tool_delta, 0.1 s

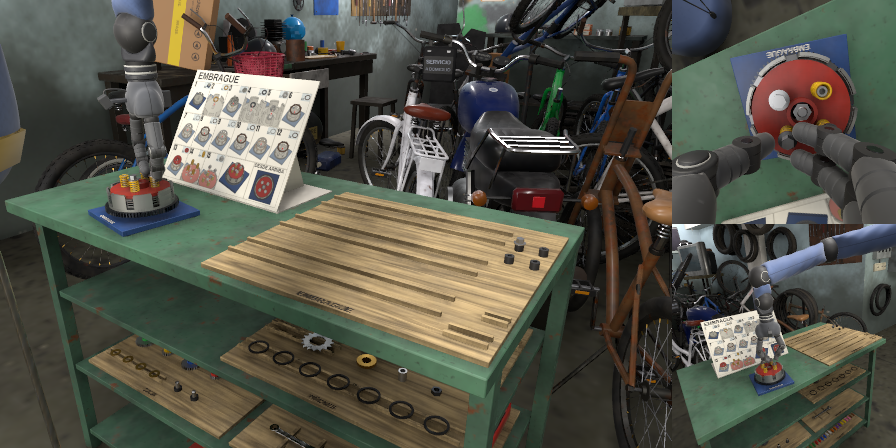R -375 295 1051, 0 100 0, -50 0 87, 16, tips 0 -21 177, 15 18 177, -15 18 177. Base. Camera 403, 0 37 93, 100 0 0

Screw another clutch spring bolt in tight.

R499501501500500475504t500499500i500502501m500502500 B500500500
